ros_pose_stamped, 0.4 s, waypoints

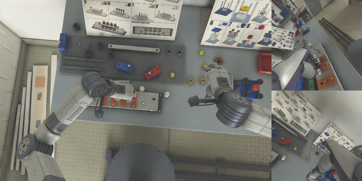R 498 -162 264, 0 0 -100, 100 1 0, 96, tips 15 -12 123, 21 106 124, 4 106 125, -13 107 122, -28 104 102. L 448 131 75, -3 1 -100, -9 100 2, 10, tips 14 -33 125, 24 -55 126, 6 -60 126, -10 -42 57, -22 -41 52. Camera 325 86 1078, 16 0 -99, 9 -100 1
right_pose: {position: {x: 0.4978, y: -0.1617, z: 0.2639}, orientation: {x: -0.705, y: -0.709, z: 0.001, w: 0.001}}
right_gripper: {position: 0.0960}
right_thumb: {thumb_x: 0.0150, thumb_y: -0.0121, thumb_z: 0.1231}
right_index: {index_x: 0.0211, index_y: 0.1057, index_z: 0.1242}
right_middle: {middle_x: 0.0040, middle_y: 0.1064, middle_z: 0.1253}
right_ring: {ring_x: -0.0125, ring_y: 0.1068, ring_z: 0.1216}
right_little: {little_x: -0.0281, little_y: 0.1044, little_z: 0.1022}
left_pose: {position: {x: 0.4483, y: 0.1307, z: 0.0745}, orientation: {x: 0.045, y: -0.999, z: -0.008, w: 0.015}}
left_gripper: {position: 0.0097}
left_thumb: {thumb_x: 0.0143, thumb_y: -0.0327, thumb_z: 0.1246}
left_index: {index_x: 0.0239, index_y: -0.0552, index_z: 0.1255}
left_middle: {middle_x: 0.0062, middle_y: -0.0596, middle_z: 0.1256}
left_ring: {ring_x: -0.0100, ring_y: -0.0419, ring_z: 0.0572}
left_little: {little_x: -0.0218, little_y: -0.0411, little_z: 0.0519}

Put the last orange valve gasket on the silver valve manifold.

right_pose: {position: {x: 0.4978, y: -0.1616, z: 0.2640}, orientation: {x: -0.705, y: -0.709, z: 0.001, w: 0.001}}
right_thumb: {thumb_x: 0.0149, thumb_y: -0.0120, thumb_z: 0.1231}
right_index: {index_x: 0.0211, index_y: 0.1056, index_z: 0.1243}
right_middle: {middle_x: 0.0039, middle_y: 0.1063, middle_z: 0.1253}
right_ring: {ring_x: -0.0126, ring_y: 0.1067, ring_z: 0.1216}
right_little: {little_x: -0.0281, little_y: 0.1043, little_z: 0.1022}
left_pose: {position: {x: 0.4477, y: 0.1303, z: 0.0645}, orientation: {x: 0.046, y: -0.999, z: -0.004, w: 0.001}}
left_gripper: {position: 0.0000}
left_thumb: {thumb_x: 0.0159, thumb_y: -0.0406, thumb_z: 0.1228}
left_index: {index_x: 0.0232, index_y: -0.0520, index_z: 0.1244}
left_middle: {middle_x: 0.0065, middle_y: -0.0558, middle_z: 0.1246}
left_ring: {ring_x: -0.0101, ring_y: -0.0413, ring_z: 0.0579}
left_little: {little_x: -0.0214, little_y: -0.0411, little_z: 0.0518}
